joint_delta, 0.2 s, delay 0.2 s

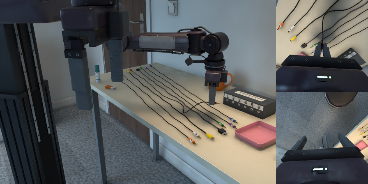R joints -20 125 10 125 -59 19 140, 382 -341 312, 0 0 -100, 0 100 0, 110. L joints 19 -1 3 74 -29 -93 24, 541 197 76, 0 0 -100, 6 100 0, 8. Torso joints 826. Base. Camera 553 -681 444, -29 89 -36, 95 30 -4

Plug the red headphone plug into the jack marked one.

L495519523498615511621492 B500500500
